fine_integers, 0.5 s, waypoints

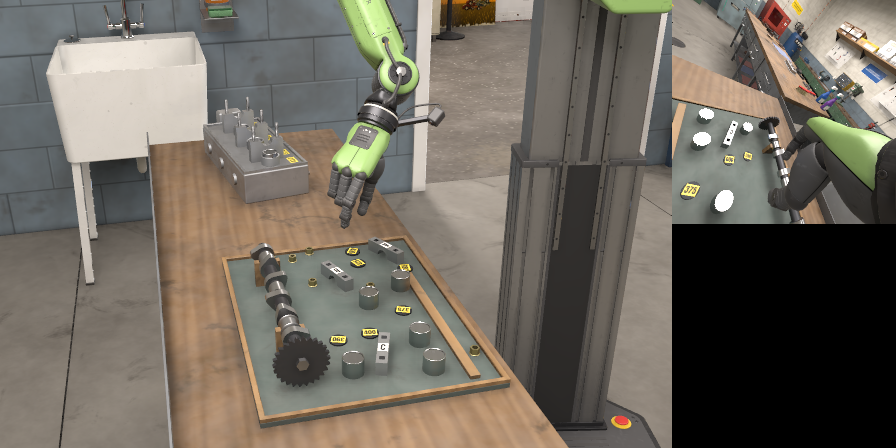R 364 -498 1041, 1 -17 -98, 88 -46 9, 29, tips 15 16 124, 15 77 125, 6 44 74, -10 40 66. Base. Camera 1497 -533 1562, -90 0 -43, 1 100 -1
36436,-49815,104125,25586,15415,-1253,2920,1486,1635,12436,1511,7733,12534,636,4377,7415,-1010,3997,6566,0,0,0

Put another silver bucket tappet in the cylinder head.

35751,-47224,104660,26654,14249,-212,2952,1499,1609,12436,1514,7774,12533,635,4356,7344,-1010,3996,6576,1,0,2
